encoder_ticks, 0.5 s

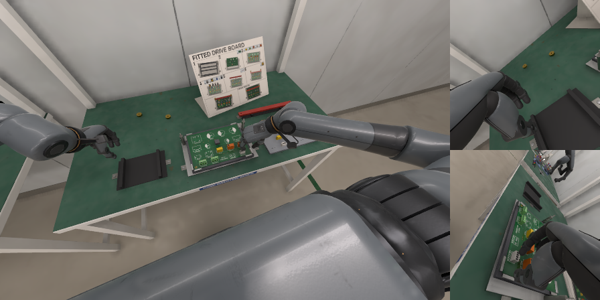R joints -13 83 -9 134 88 -41 -43, 422 -253 58, 19 -2 -98, 30 95 4, 14, tips 17 25 123, 25 67 125, 6 44 75, -13 41 67. L joints 67 91 -71 117 -113 51 -129, 527 229 149, 0 0 -100, -100 6 0, 35, tips 17 -21 124, 26 -72 125, 6 -72 125, -13 -40 66. Torso joints 649. Base. Head -21 56. Camera 116 -26 579, 52 -20 -83, -36 -93 0
1899,2995,1948,3575,3045,1578,1559,14,17,25,123,25,67,125,6,44,75,-13,41,67,2810,3082,1235,3383,762,2626,577,35,17,-21,124,26,-72,125,6,-72,125,-13,-40,66,649,0,0,2048,1806,2687

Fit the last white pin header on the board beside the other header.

1703,2957,2210,3417,3293,1452,1251,14,17,25,123,26,67,125,6,44,75,-13,41,67,2811,3083,1235,3383,762,2627,578,35,17,-22,124,26,-72,125,6,-71,125,-13,-40,66,648,0,0,2048,1807,2687
